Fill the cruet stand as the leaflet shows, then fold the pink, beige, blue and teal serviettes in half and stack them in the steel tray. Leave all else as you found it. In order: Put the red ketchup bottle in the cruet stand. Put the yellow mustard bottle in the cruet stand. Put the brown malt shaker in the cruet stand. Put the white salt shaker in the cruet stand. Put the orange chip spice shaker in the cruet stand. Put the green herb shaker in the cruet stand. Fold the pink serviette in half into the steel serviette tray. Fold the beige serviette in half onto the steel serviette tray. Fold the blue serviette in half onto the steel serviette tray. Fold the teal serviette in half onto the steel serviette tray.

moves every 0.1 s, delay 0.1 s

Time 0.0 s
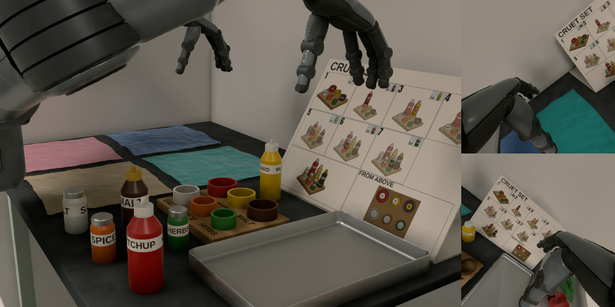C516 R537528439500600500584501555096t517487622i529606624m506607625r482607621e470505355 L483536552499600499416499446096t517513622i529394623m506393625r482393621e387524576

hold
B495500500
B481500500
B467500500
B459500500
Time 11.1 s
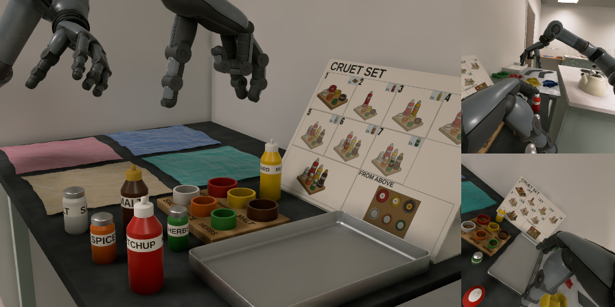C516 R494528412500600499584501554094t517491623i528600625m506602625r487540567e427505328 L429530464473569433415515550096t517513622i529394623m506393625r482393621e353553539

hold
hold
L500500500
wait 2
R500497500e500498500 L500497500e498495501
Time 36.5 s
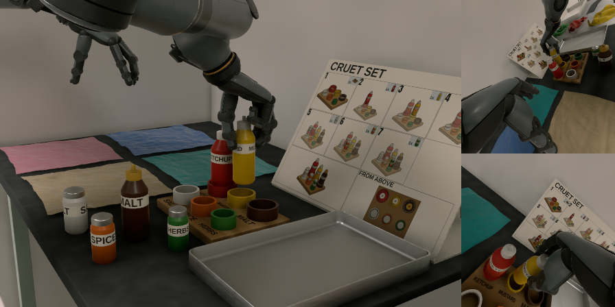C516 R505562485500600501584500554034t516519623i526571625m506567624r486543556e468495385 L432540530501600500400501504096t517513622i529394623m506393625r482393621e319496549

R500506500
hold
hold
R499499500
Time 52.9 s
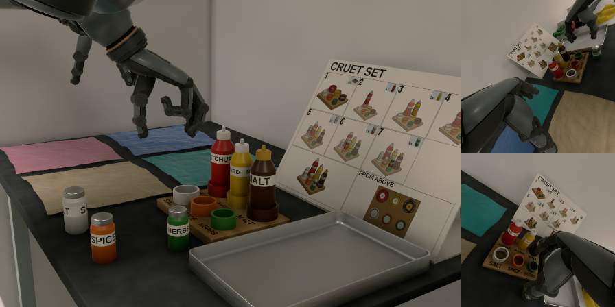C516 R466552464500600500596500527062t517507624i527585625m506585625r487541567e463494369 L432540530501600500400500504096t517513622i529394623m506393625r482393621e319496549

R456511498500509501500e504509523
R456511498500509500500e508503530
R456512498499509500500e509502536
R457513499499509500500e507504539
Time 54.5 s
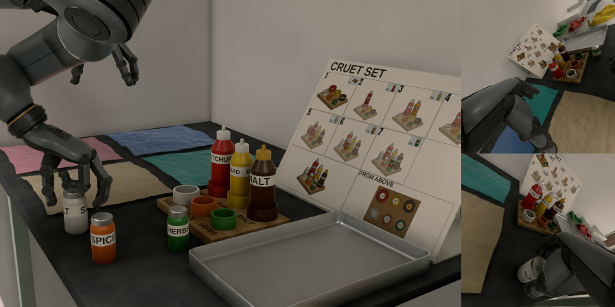C516 R434581462500600500600500505062t517507624i527585625m506585625r487541567e466498403 L432540530501600500400501504096t517513622i529394623m506393625r482393621e319496549

Rt500503500i500497500m500497500
Rt500505500i500495500m500495500
Rt500505500m500495500
Rt500505500i500495500m500495500
Rt500504500i500495500m500495500
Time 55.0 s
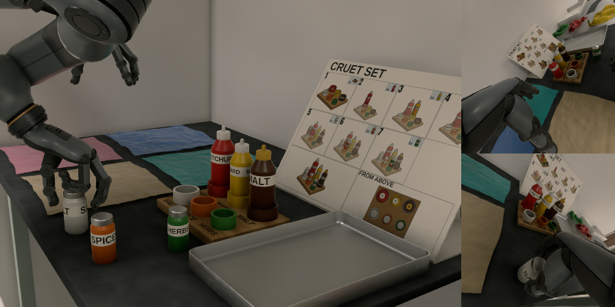C516 R433581462500600500600500505053t517512624i527581625m506581625r487541567e466498403 L432540530501600500400501504096t517513622i529394623m506393625r482393621e319496549

Rt500504500i500495500m500495500
Rt500504500i500495500m500495500
Rt500504500i500495500m500495500
Rt500504500i500495500m500495500
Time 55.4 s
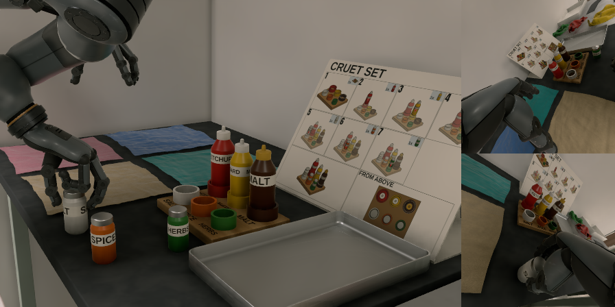C516 R433581462500600500600500505040t517517624i526574625m506574625r487541567e466498403 L432540530501600500400501504096t517513622i529394623m506393625r482393621e319496549

Rt500504500i500495500m500495500
Rt500504500i500495500m500495500
Rt499500500i500499500m500495500
Rt500499500m500497500
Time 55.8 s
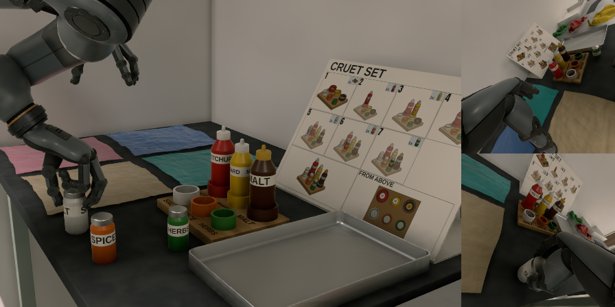C516 R433581462500600500600500505034t517519624i526570625m506568625r487541567e466498403 L432540530501600500400501504096t517513622i529394623m506393625r482393621e319496549

Rt500506499i500497499m500498499
Rt501512498i500494499m500497498r500500497
hold
Rm500496498r500500497
Ri500494499r500500497
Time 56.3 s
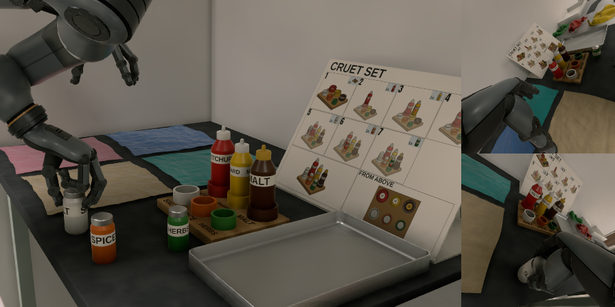C516 R433581462500600500600500505032t517520623i526569625m506568624r487541564e466498403 L432540530501600500400501504096t517513622i529394623m506393625r482393621e319496549

Rr500500497
Rt501511498r500500497
Rr500500497
R500499500m500495499
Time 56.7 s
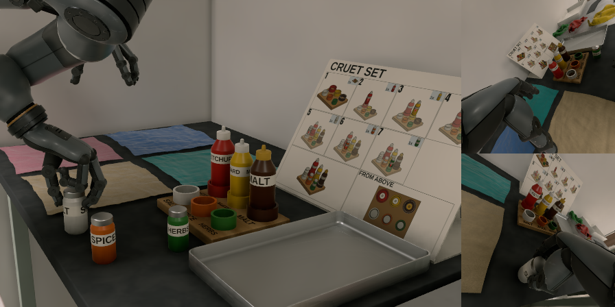C516 R433581462500600500600500505032t517520623i526569625m506568624r487541560e466498403 L432540530501600500400501504096t517513622i529394623m506393625r482393621e319496549

R500493500t501511498i499493498r500501497e503492505
R500486500501501500500t501512498e507483511
R500477501e510474516
R500471501500502500500t501513498r500501499e510470518
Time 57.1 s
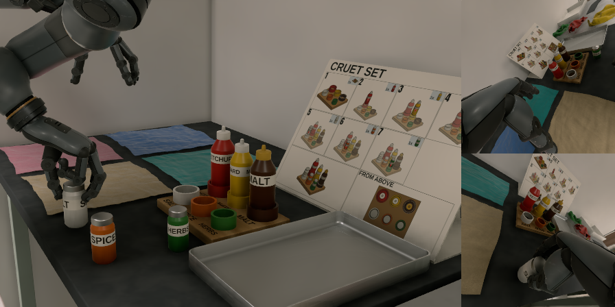C516 R434574462500600501600500503032t517520623i526569625m506567625r487542557e469491407 L432540530501600500400500504096t517513622i529394623m506393625r482393621e319496549

R504469503t502514497i499492498m500494498e509466518
R509473505500503500500e508464517
R518481510500504500500e506466514
R525489514499505500500e504474508
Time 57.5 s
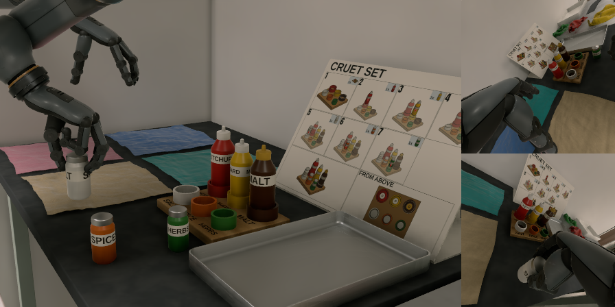C516 R438564464500600501600500499031t517521623i526569625m506567625r486542556e473476413 L432540530501600500400501504096t517513622i529394623m506393625r482393621e319496549

R530495517499506500500
R533498518500506500500
R534500518500506500500
R534499518501506500500
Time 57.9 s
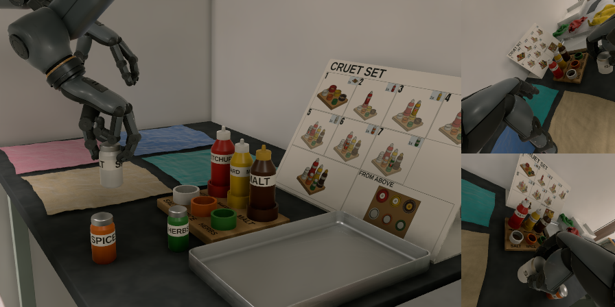C516 R453563473500600500599500489031t517521623i526569625m506567625r486542556e474472414 L432540530501600500400501504096t517513622i529394623m506393625r482393621e319496549

R533499518501506500500
R534499519500506500500
R533499519500506500500
R533499518500506499500
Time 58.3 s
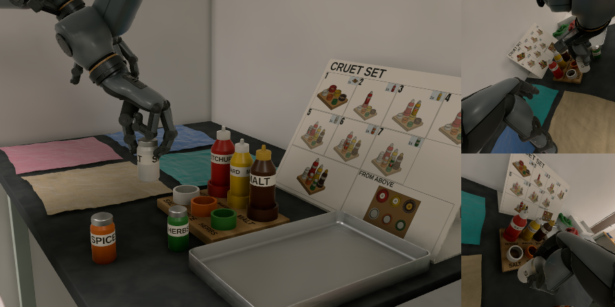C516 R466563480500600500598500481031t517521623i526569625m506567625r486542556e473471415 L432540530501600500400501504096t517513622i529394623m506393625r482393621e319496549

R532500517501505500500
R530502516501505500500
R519507511
R509511505500502499500
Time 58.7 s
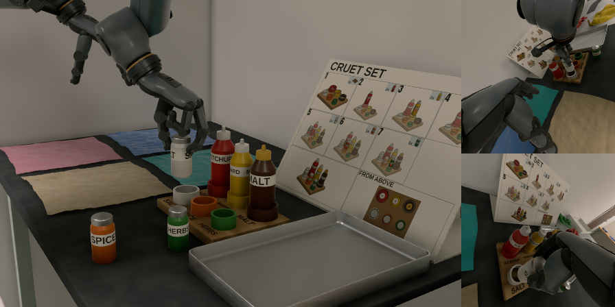C516 R478565487500600500597500474031t517521623i526569625m506567625r486542556e472473418 L432540530501600500400500504096t517513622i529394623m506393625r482393621e319496549

R503512501
R500509500
hold
hold
